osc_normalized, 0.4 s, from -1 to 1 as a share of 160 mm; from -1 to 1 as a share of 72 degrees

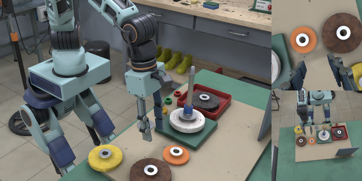R 554 -151 105, 17 1 -98, 0 -100 -1, 50. Base. Camera 922 -691 630, -53 67 -53, 78 62 0

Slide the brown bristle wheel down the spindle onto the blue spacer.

[0.249, -0.397, -0.092, 0.001, 0.110, -0.005, 0.28, 0.000, 0.000, 0.000]
